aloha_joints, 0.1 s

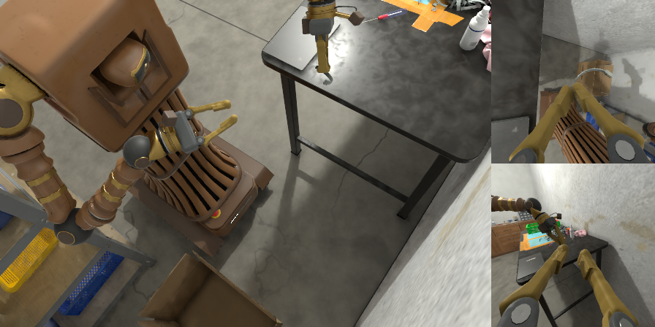R joints 26 26 135 134 31 37 34, 399 50 991, 49 87 -2, 80 -46 -37, 18. L joints 115 75 58 111 -74 -48 -127, 473 316 901, 34 -44 -83, 35 -77 54, 1. Torso joints 335. Camera 791 -197 1681, -37 23 -90, 78 60 -17
[1.999, 1.313, 1.005, 1.929, -1.286, -0.834, -2.211, 0.01, 0.458, 0.462, 2.351, 2.334, 0.541, 0.643, 0.590, 0.18, 0.335]

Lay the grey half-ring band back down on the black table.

[2.020, 1.289, 0.936, 1.878, -1.513, -0.833, -2.144, 0.00, 0.459, 0.462, 2.351, 2.334, 0.542, 0.643, 0.590, 0.18, 0.335]
